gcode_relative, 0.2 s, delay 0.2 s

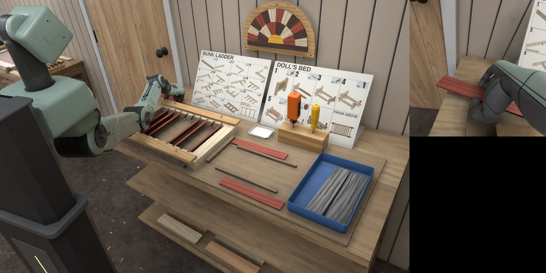R 930 243 831, 23 34 -91, 87 -48 4, 20, tips 23 29 129, 23 82 131, 8 53 83, -13 50 73. Camera -413 -659 1642, 73 40 -56, 41 -91 -12

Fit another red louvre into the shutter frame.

G91 G1 X0.0 Y0.0 Z5.7 A0.0 B0.0 C0.0 S4.7
M100 (thumb) 0.0 1.0 0.0
M100 (index) 0.0 -1.1 -0.8
M100 (middle) 0.0 0.0 -1.1
